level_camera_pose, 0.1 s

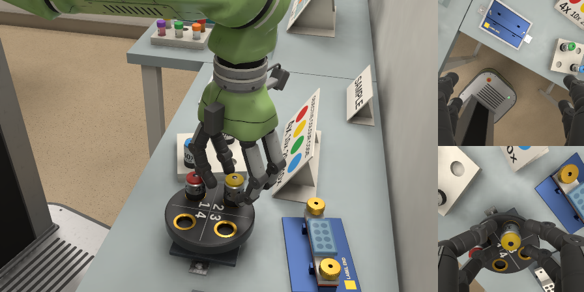R 27 396 458, 0 100 0, 76 0 -66, 33, tips 19 -25 146, 18 25 146, -18 25 147, -18 -24 146. L -109 259 826, 19 98 -11, 25 -15 -96, 126, tips 18 74 147, 18 -74 147, -18 -74 147, -18 74 147. Camera 481, 1 60 80, 100 -2 0
R507599364500600500576500434033t500500500i500500500m500500500r500500500 L473565456519598489525485404126t500500500i500500500m500500500r500500500

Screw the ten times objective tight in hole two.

R507596364500600499585499448033r500499500 L473565457519598489525485404126
